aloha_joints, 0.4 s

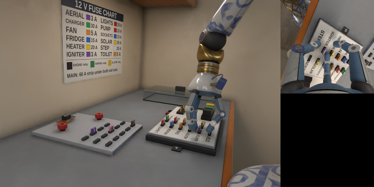R joints 32 16 4 125 15 52 -54, 360 -104 49, -7 28 -96, 97 26 1, 38, tips 0 -27 146, 23 13 147, -24 14 147. Torso joints 504. Base. Camera 145 435 254, 61 -76 -21, -77 -63 5
[0.562, 0.283, 0.062, 2.173, 0.257, 0.902, -0.947, 0.27, 0.000, -0.027, 0.146, 0.023, 0.013, 0.147, -0.024, 0.014, 0.147, 0.504, 0.000, 0.000, 0.000]

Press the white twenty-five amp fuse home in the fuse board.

[0.573, 0.293, 0.055, 2.157, 0.252, 0.911, -0.961, 0.27, 0.000, -0.027, 0.147, 0.023, 0.013, 0.147, -0.023, 0.013, 0.147, 0.504, 0.000, 0.000, 0.000]
